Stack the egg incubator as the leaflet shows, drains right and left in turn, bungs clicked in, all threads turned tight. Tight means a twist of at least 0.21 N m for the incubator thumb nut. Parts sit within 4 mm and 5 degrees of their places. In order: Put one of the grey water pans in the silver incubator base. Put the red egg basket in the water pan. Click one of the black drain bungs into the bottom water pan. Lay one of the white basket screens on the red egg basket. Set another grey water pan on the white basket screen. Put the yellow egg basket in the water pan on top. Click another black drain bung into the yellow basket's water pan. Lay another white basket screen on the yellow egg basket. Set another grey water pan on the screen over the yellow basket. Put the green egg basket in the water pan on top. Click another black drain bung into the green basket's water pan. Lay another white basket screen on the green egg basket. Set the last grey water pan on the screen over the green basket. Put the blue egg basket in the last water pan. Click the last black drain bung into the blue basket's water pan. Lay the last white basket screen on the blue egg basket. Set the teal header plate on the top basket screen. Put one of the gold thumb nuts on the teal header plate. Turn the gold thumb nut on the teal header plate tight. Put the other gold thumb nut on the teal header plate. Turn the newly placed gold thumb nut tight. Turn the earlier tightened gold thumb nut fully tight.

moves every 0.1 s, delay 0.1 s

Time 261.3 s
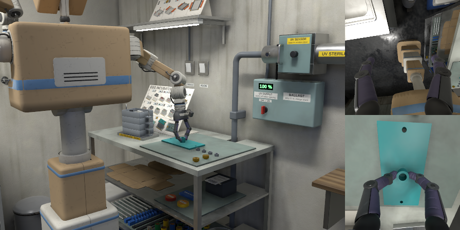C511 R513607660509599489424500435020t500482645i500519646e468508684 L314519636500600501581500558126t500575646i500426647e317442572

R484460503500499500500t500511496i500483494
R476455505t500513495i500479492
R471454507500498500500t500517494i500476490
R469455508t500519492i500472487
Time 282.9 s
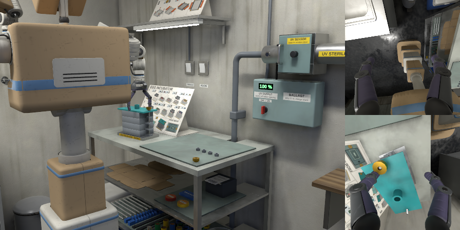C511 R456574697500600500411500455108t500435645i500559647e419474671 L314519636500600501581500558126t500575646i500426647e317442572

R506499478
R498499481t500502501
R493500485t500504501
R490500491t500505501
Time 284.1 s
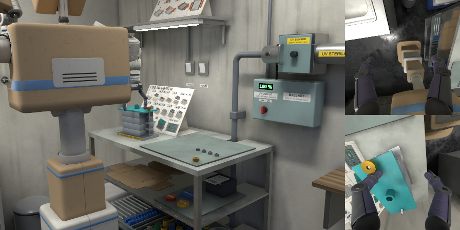C511 R450574697500600500410500457097t500446647i500559647e415474669 L314520636500600501581500558126t500575646i500426647e317442572

R517500498t500493499
R518500491t500492499
R518500485t500492499
R513499479t500496499
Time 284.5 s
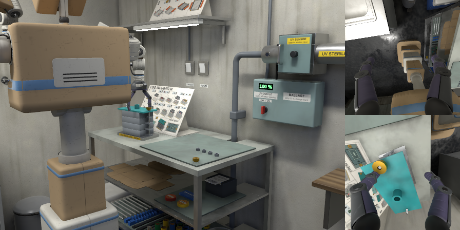C511 R456574697500600500411500455107t500436646i500559647e419474671 L314520636500600501581500558126t500575646i500426647e317442572

R506499478
R498499480t500503500
R493500484
R489500491t500504501
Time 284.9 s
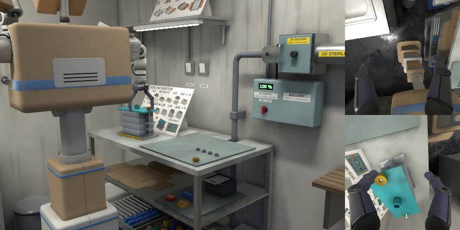C511 R456574689500600500410500456108t500435645i500559647e416474670 L314519635500600501581500558126t500575646i500426647e317442572

R487500496t500505501
R486500503t500507501
R486500510t500507501
R489500518t500507501
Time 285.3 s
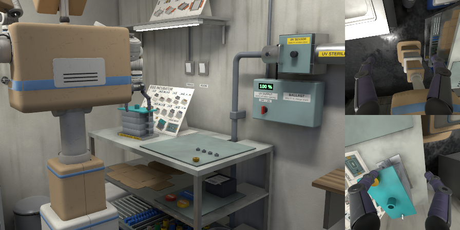C511 R451574688501600499409500460103t500439646i500559647e413474667 L314519635500600501581500558126t500575646i500426647e318442572

R493500524
R504502519t500497500
R511501512t500495500
R516500504t500495500
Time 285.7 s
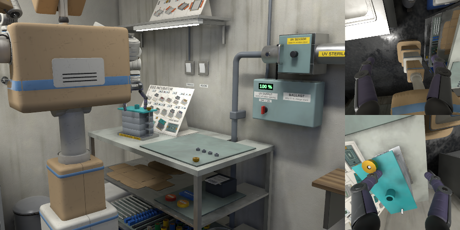C511 R450574697500600500410500456097t500446647i500559647e414475669 L314520636500600501581500558126t500575646i500426647e317442572

R518499499t500493499
R518499492t500492499
R517499486t500491499
R511499486t500495499
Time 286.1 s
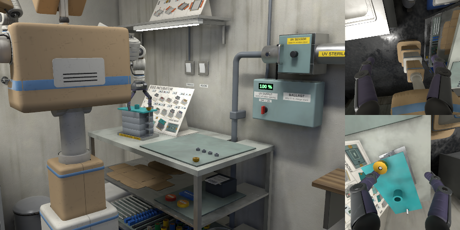C511 R456574697500600500411500455107t500436646i500559647e418475671 L314519636500600501581500558126t500575646i500426647e317442572

Rt500500499
Rt500502500
Rt500503500
Rt500504501
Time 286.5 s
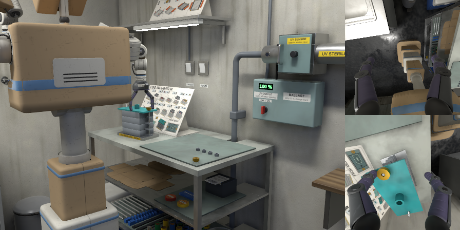C511 R457574695500600500410500456108t500435645i500559647e419475671 L314519636500600501581500558126t500575646i500426647e317442572

hold
R501500493t500505501
R502500486t500505501
R500499482t500506501
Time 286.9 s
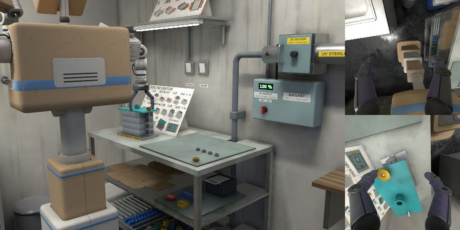C511 R457574694500600500410500456107t500436645i500559647e418475671 L314519636500600501581500558126t500575646i500426647e317442572

R496499482e489499493
R491500486t500507501
R487500492t500508502
R485500499
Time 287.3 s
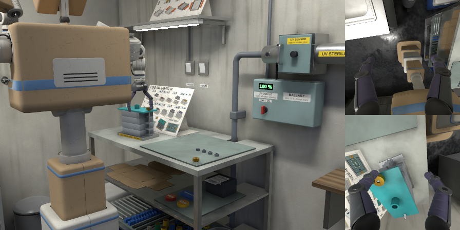C511 R454574689500600500410500457105t500438646i500559647e415474669 L314519635500600501581500558126t500575646i500426647e317442572

R485500506
R487500514t500505501
R493501519
R501501516t500497499
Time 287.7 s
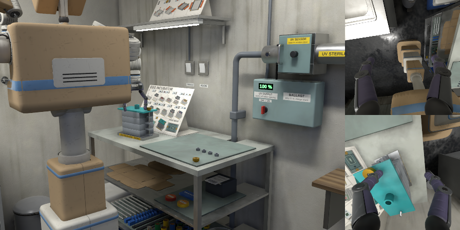C511 R449574693500600500410500457096t500447647i500559647e413474667 L313520635500600501581500558126t500575646i500426647e318442572

R508500512t500495499
R513500507t500494499
R516500502t500491499
R518500495t500490498
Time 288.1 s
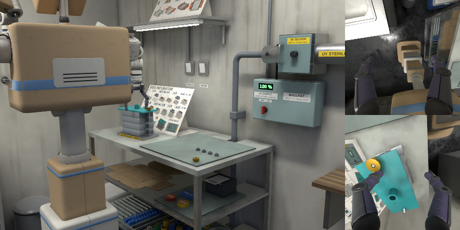C511 R452574698500600500410500456096t500447647i500559647e416475670 L314520636500600501581500558126t500575646i500426647e317442572

R518500488t500489498
R516500481t500491498
R509499478t500497499
R503499482t500501500
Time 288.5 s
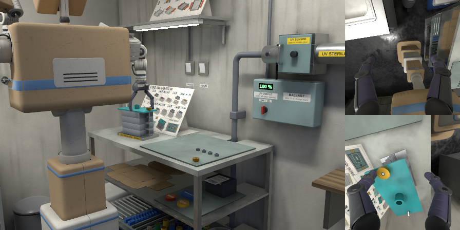C511 R457574693500600500410500456108t500434645i500559647e418475671 L314519636500600501581500558126t500575646i500426647e317442571

R501499490t500503501
Rt500504501
Rt500505501
Rt500505501
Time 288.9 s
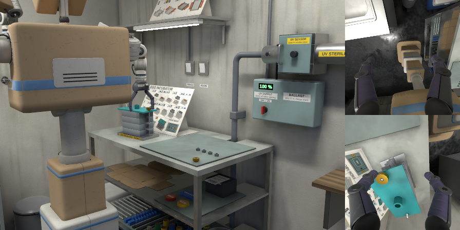C511 R457574692500600500410500456107t500436645i500559647e418475671 L314519636500600501581500558126t500575646i500426647e318442572

R499500494t500505501
R495500490t500505501
R491500489t500505501
R487499493t500505501
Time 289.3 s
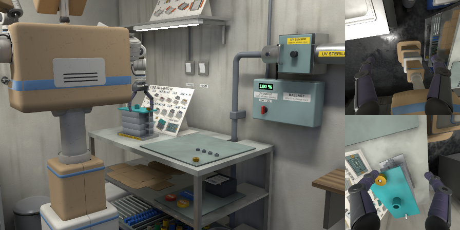C511 R456574689500600500410500457106t500437645i500559647e416475670 L314519636500600501581500558126t500575646i500426647e317442572

R485499499t500506501
R485500506t500506501
R488500514t500505501
R493501520
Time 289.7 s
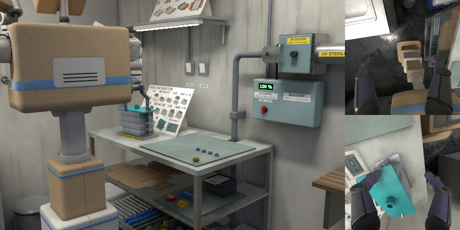C511 R450574691500600500409500458097t500446647i500559647e412475667 L314519635500600501581500558126t500575646i500426647e318442572

R501501517t500497500
R508500514t500494500
R512499511t500492499
R513499508t500492499
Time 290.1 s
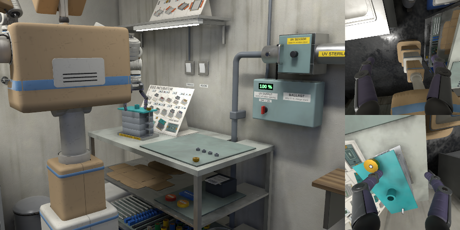C511 R450574698500600500410500456097t500446647i500559647e415475669 L314520636500600501581500558126t500575646i500426647e317442572

R511497506t500491498
R508491503
R504486500t500499500
R502483498t500502500
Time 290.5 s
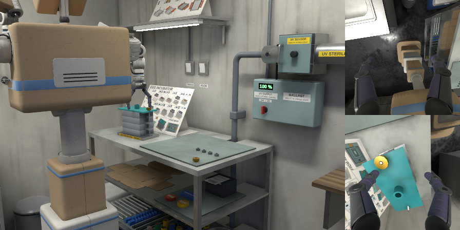C511 R454571701500600500410500456106t500437646i500559647e418473670 L314519636500600501581500558126t500575646i500426647e317442572

R501487497
R501493497
hold
hold
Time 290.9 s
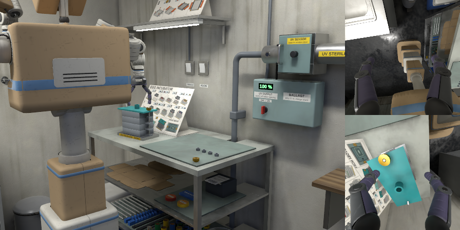C511 R453567701500600500410500456103t500440646i500559647e418471669 L314519636500600501581500558126t500575646i500426647e318442572

hold
hold
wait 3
R509495496500499500500t500511500i500489500
R519490494
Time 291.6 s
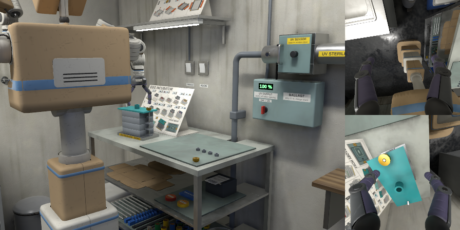C511 R454567701500600500410500456103t500440646i500559647e418471670 L314519636500600501581500558126t500575646i500426647e317442572

R533493489500498500500t500510500i500489500e518498510
R543500483t500506500i500489500
R546506474500497500500t500504500i500489500
R543510466500497500500t500504500i500489500
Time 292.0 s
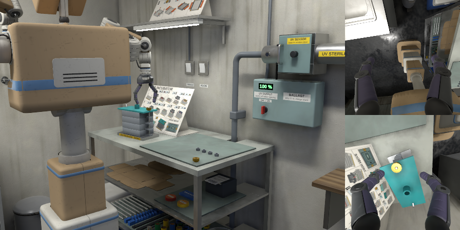C511 R468566696500600500411500454077t500452646i500546647e429470675 L314519636500600501581500558126t500575646i500426647e317442572

R539513460500497499500t500506500i500488500
R536514457500497499500t500508500i500488500
R535515456500497500500t500509500i500495500
R535515456500497500500t500511500i500495500
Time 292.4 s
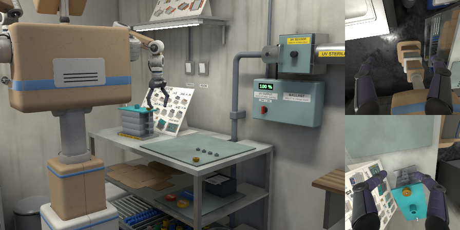C511 R483571681500600500413500450056t500459646i500532647e443475681 L314519636500600501581500558126t500575646i500426647e317442572

R534515456t500503500i500493499
R533514457500497500500t500516496i500473491
R532514456500497500500t500503500i500495499
R532515454500497500500t500518496i500481493
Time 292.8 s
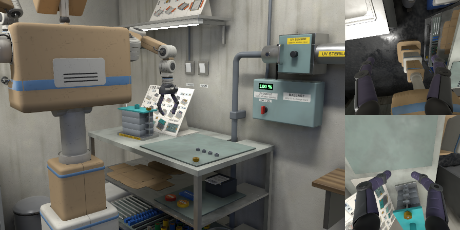C511 R497578664500600500415500447030t500471645i500518644e465482684 L314519636500600501581500558126t500575646i500426647e317442572

R530515452500497499500t500497502i500514504
R527515452500497499500i500512503
R523515450500498500500
R519515449500498500500
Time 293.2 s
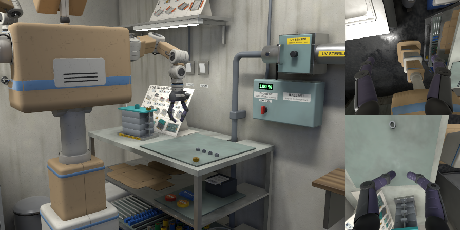C511 R507583647500600501417500443031t500474645i500521645e483488680 L314519636500600501581500558126t500575646i500426647e317442572

R517515448500497500500
R516515447500497500500
R515515447499497500500
R514515448
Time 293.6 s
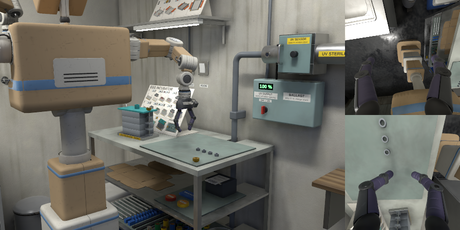C511 R516591624500600501420500440041t500471646i500528646e510497662 L314519636500600501581500558126t500575646i500426647e317442572

R514515448500498499500
R514515448500497499500
R514516448500497500500
R513517453500498500500
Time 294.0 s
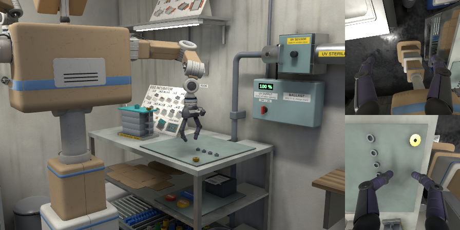C511 R521597603500600500422500437041t500471646i500528646e523502641 L314519635500600501581500558126t500575646i500426647e317442572

R511519463
R507520476500499499500
R504514488
hold
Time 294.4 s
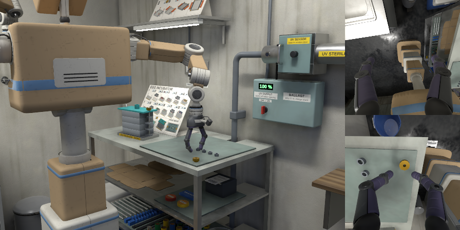C511 R525604590500600501424500435041t500471646i500528646e527506629 L314519635500600501581500558126t500575646i500426647e317443572

R501501498499500500500
hold
hold
R501509497
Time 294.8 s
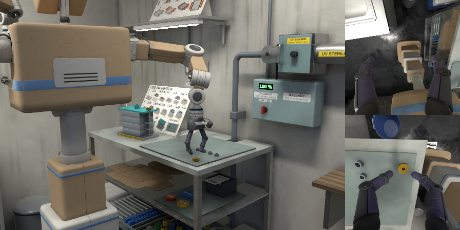C511 R525605590500600500424500435041t500471646i500528646e527506629 L314520636500600501581500558126t500575646i500426647e317442572

R501517496
R501520497
R501517498
R500511499
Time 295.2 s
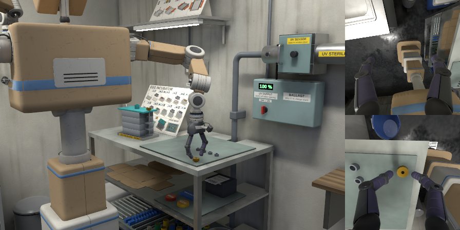C511 R525610589500600500424500435041t500471646i500528646e527509627 L314519635500600501581500558126t500575646i500426647e317442572

hold
hold
hold
Rt500505500i500495500
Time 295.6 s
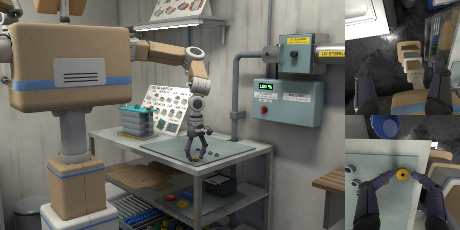C511 R525612589500600500424500435041t500471646i500528646e527509627 L314520636500600501581500558126t500575646i500426647e317442572

hold
Rt500505500
Rt500505500i500495500
Rt500505500i500495500
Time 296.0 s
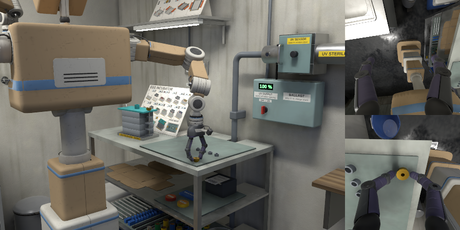C511 R525612589500600500424500435030t500476646i500523646e527509627 L314520636500600501581500558126t500575646i500426647e317442572

Rt500505500i500495500
Rt500502499i500497499
Rt500508497i500488496
Rt500513495i500480492
Rt500515494i500478491
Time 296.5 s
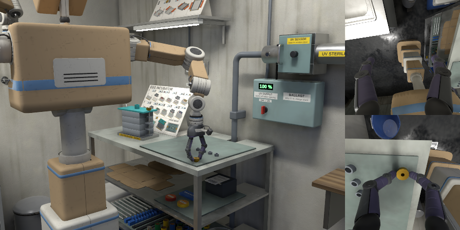C511 R525612589500600500424500435026t500479646i500521646e527509627 L314520636500600501581500558126t500575646i500426647e317442572

R501499498t500515494i500478491
R500490500500499500500
R499480505500497500500
R494475518500491500500
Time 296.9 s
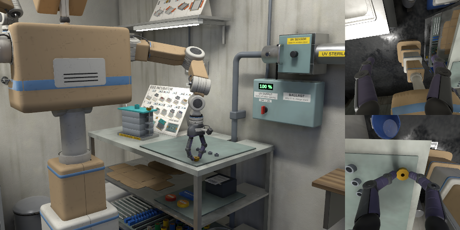C511 R525609590500600500425500434024t500480645i500521646e526507629 L314519635500600501581500558126t500575646i500426647e317442572

R489476531500485500500
R485478541500480500500
R484481547501477500500
R483482548501477501500
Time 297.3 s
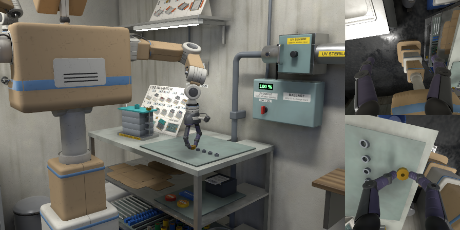C511 R520599604501600499441500419024t500480645i500521646e520501647 L314520636500600501581500558126t500575646i500426647e317442572

R483482548501477501500
R483483547500477501500
R483483548500476500500
R482482548501476500500
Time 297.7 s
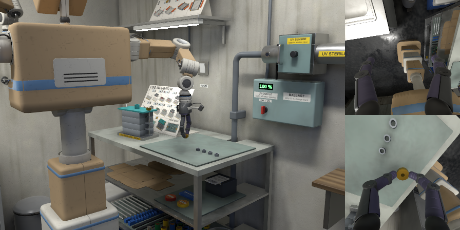C511 R513592625500600499471499404024t500480645i500521646e504494667 L314519636500600501581500558126t500575646i500426647e317442572

R482482548501477501500
R481482547501476501500
R479482546500475501500
R477482544500474500500
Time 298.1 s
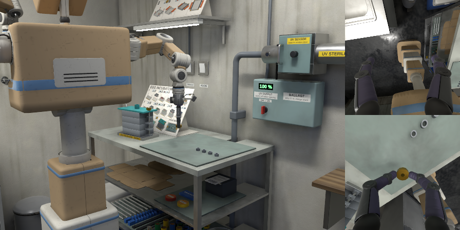C511 R505584645500600500506500400024t500480645i500521646e481485680 L314519636500600501581500558126t500575646i500426647e317442572

R475482543500473500500
R471482542501472501500
R469482541501471501500
R468483539501471500500
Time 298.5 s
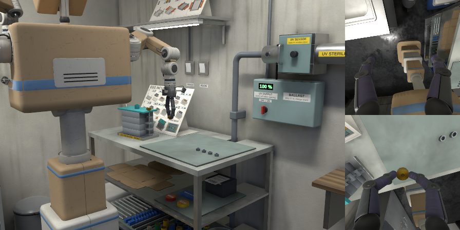C511 R493577664500600500544500410024t500480645i500521646e455477683 L314520636500600501581500558126t500575646i500426647e317442572

R467483538500471500500
R466483537500471501500
R466483537500472501500
R464483537501472501500
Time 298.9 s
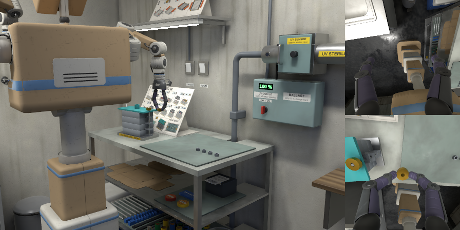C511 R479570681500600500576499435024t500480645i500521646e435471678 L314520636500600501581500558126t500575646i500426647e317442572

R463484536501472500500
R462486535501472500500
R462489536500471500500
R463493536500470501500
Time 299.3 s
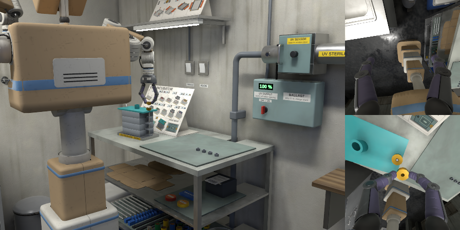C511 R463564697501600500596499471024t500480645i500521646e422470671 L314519636500600501581500558126t500575646i500426647e317442572

R463496537500469501500
R463499537501468501500
R463501536501467501500
R464503534500467501500
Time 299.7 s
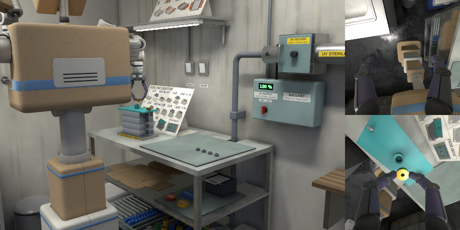C511 R447563713500600499599500516024t500480645i500521646e419473671 L314519636500600501581500558126t500575646i500426647e318442572

R466504533500468501500
R475510523501476501500
R484514514501484501500
R493511504501492501500
